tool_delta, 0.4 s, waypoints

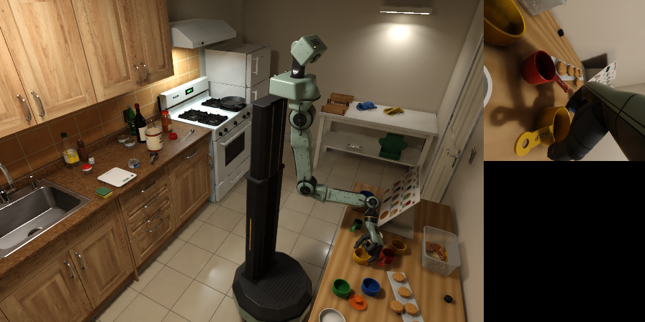R 633 1178 1046, -49 85 -20, 37 0 -93, 51, tips 20 6 149, 20 101 150, 8 52 85, -13 48 76. Base. Camera 2085, 0 52 86, 100 -1 0

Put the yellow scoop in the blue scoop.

R498487471493500489485t501514500i501486499m500500494r500501496 B500500500
